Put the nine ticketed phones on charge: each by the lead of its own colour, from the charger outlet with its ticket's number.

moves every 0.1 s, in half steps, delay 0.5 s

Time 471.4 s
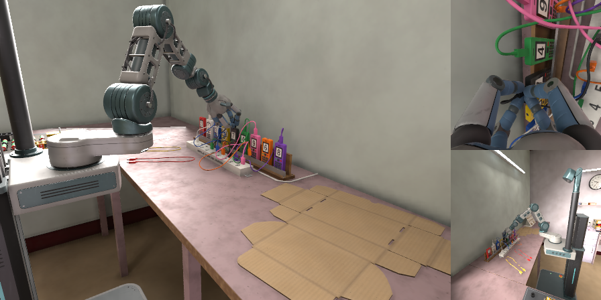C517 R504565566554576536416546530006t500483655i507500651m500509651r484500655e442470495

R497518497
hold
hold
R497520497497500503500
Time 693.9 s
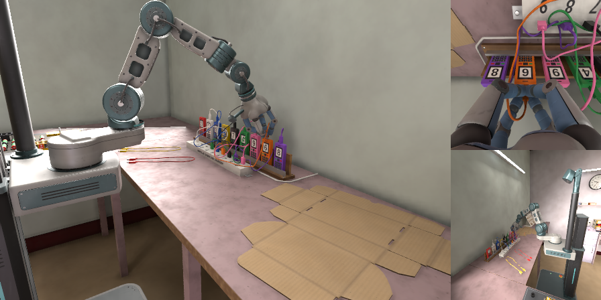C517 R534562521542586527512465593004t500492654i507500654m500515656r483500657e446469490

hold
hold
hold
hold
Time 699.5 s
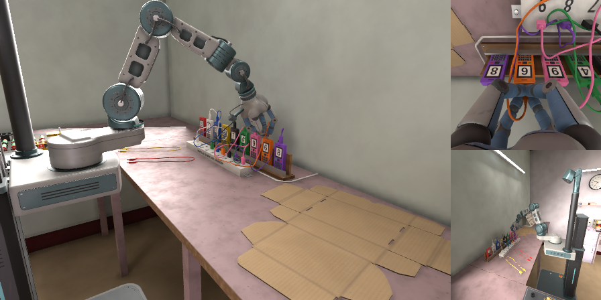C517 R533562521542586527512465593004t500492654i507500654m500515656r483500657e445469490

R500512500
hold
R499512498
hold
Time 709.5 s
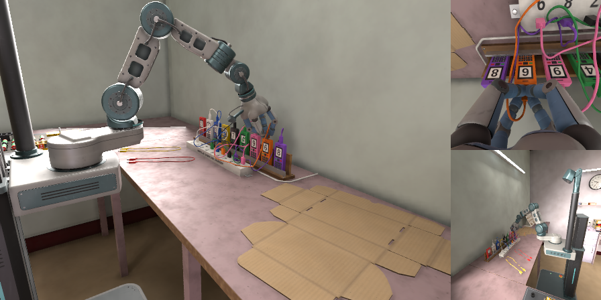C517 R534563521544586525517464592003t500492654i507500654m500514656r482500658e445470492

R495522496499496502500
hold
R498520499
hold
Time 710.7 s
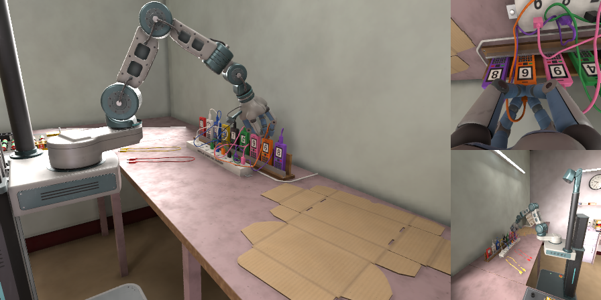C517 R534563521546585524521464591003t500492654i507500654m500514656r482500658e445470493

hold
hold
R498522499
hold
R496524499
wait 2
R496524501
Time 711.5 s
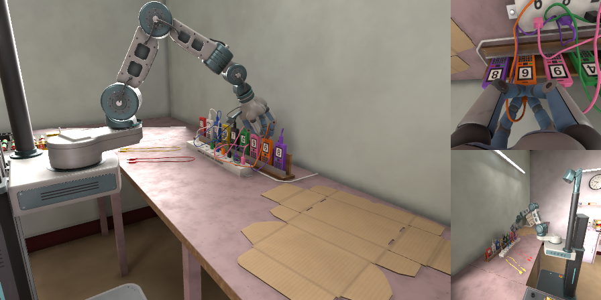C517 R534563521547585524521463591003t500492654i507500654m500514656r482500658e445470493

hold
hold
R494524500
R492524498
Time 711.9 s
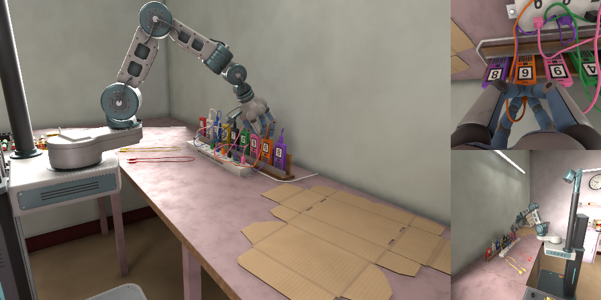C517 R534564521547585524520463591003t500492654i507500654m500514656r482500658e445470493

R492524498
R493524496
R495524496m500454458
R499522498
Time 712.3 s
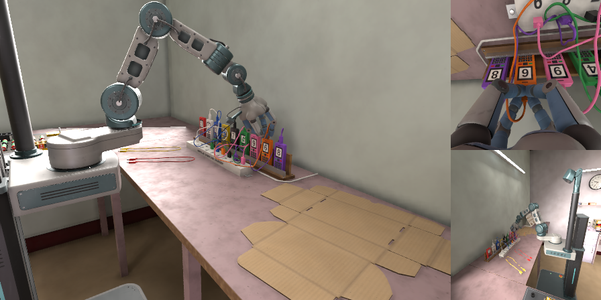C517 R534564521547585524521463591003t500492654i507500654m500514656r482500658e445470493

R501522498
R500524500
R500522500
hold
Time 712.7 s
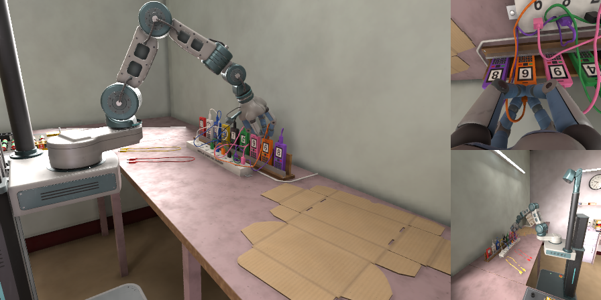C517 R534564521547585524520463591003t500492654i507500654m500514656r482500658e444469493

R498524499
R496524499
R496524499
hold
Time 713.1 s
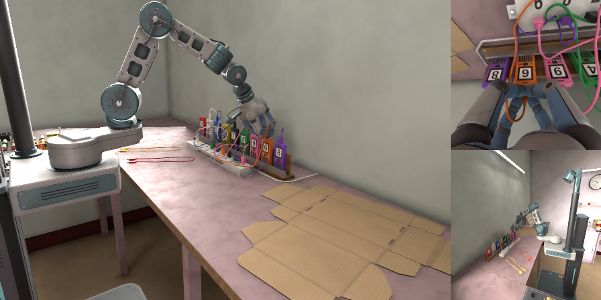C517 R534564521547585524520463591003t500492654i507500654m500514656r482500658e445470493

R496520499
hold
R496520499
hold
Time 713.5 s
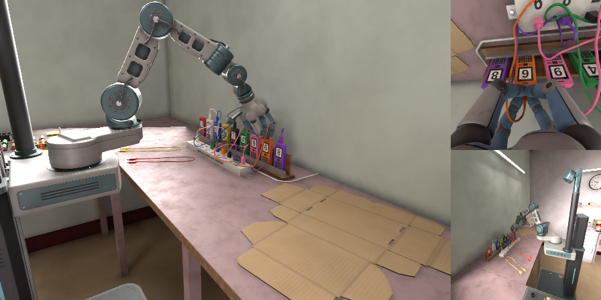C517 R534564521546585524521464591003t500492654i507500654m500514656r482500658e445470493

hold
hold
R496522499
R496524499
R496526499
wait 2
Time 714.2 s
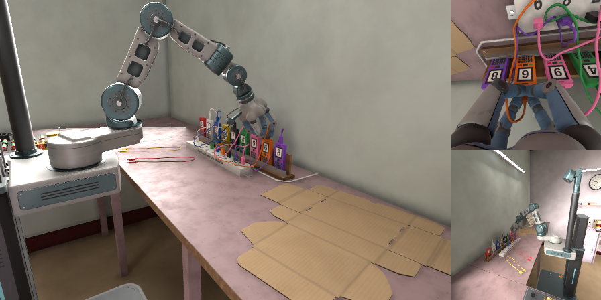C517 R534564521547585524521464591003t500492654i507500654m500514656r482500658e445470493

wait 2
R498516499
R498508499
R500500500
R502494501
R502492501
Rt500527478r550500454
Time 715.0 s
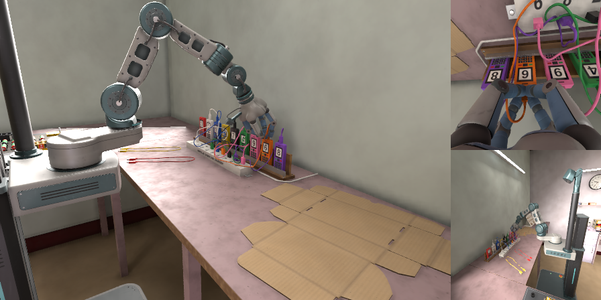C517 R534564521547585524521463591003t500492654i507500654m500514656r482500658e445470493

Ri461500462m500455458
Rt500527479
hold
hold
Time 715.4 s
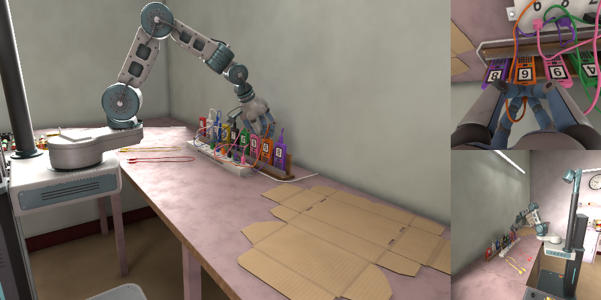C517 R534564521545587523522465591003t500492654i507500654m500514656r482500658e445470493

hold
R500492500
hold
R500490500
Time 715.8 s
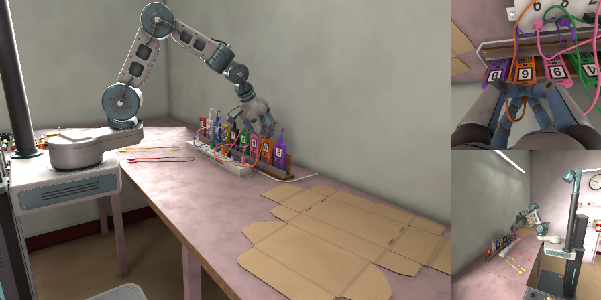C517 R534564521544587523522465591003t500492654i507500654m500514656r482500658e445470493

hold
hold
Rr550500455
hold
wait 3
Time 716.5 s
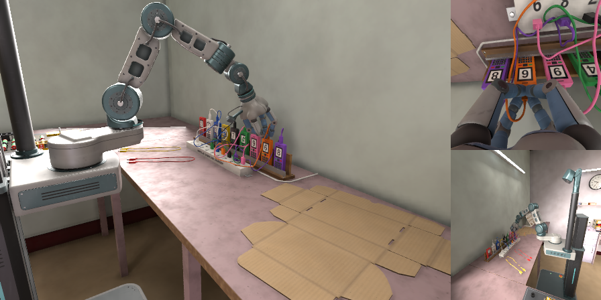C517 R534564521544587523522465591003t500492654i507500654m500514656r482500658e445470493

Rm500455459
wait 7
R498496499i461500463
R498500499t500519486i470500474m500464471r541500467
R498500499t500501497i493500493m500487490r518500488
Rt500486503i514500503m500508500r497500498
R500492500t500484504i518500504m500512502r493500500
R501480502m500512502r493500500
R501466502m500510502r494500500
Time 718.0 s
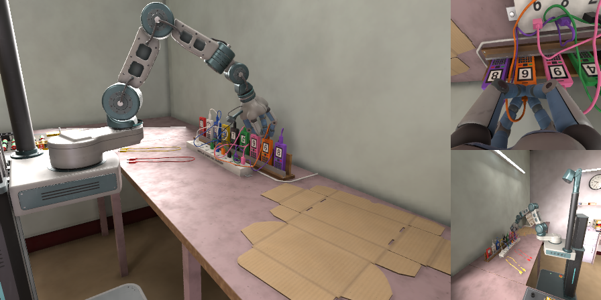C517 R534564521544587523522465591003t500492654i507500654m500514656r482500658e445470493

R502456501m500503501r497500500
R502442501m500499500r499500500
R502436501r501500500
R502450501
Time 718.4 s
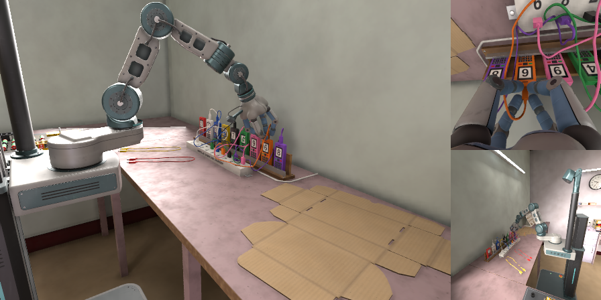C517 R534563521545586523521465591024t500478657i519500656m500522657r477500657e445470493

R500468500
R500482500
hold
hold
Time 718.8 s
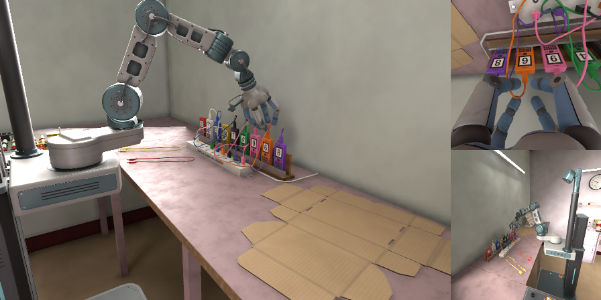C517 R535552522545586523521465591033t500475658i525500657m500527658r473500657e442468492

hold
R502492501498500506500
R501482502495498511500
R499474502491494516500
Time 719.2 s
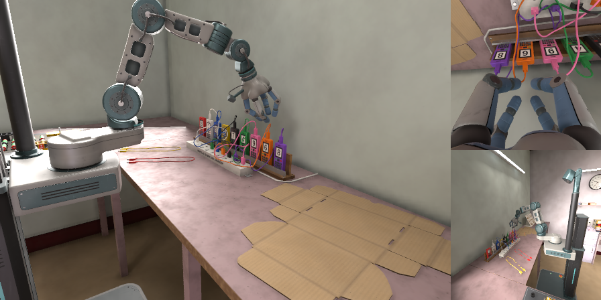C517 R535546522545586523521465591032t500475658i526500657m500526658r474500657e439467491

R497472503490488520500
R493480504490478518500
R491492503490468512500
R488498507493462510500
R489500507493462508500
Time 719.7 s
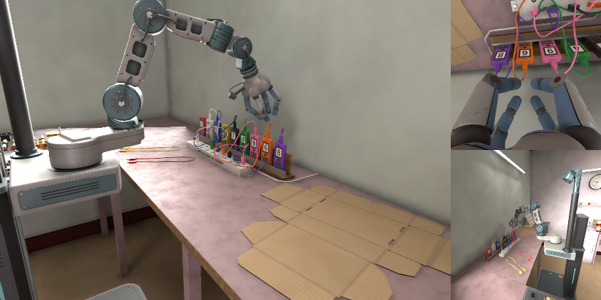C517 R535544522541589522522467592032t500475658i526500657m500526658r474500657e441467491

R489502507493462508500
R489500509491462508500
R489500509492462506500
R489502509492462506500
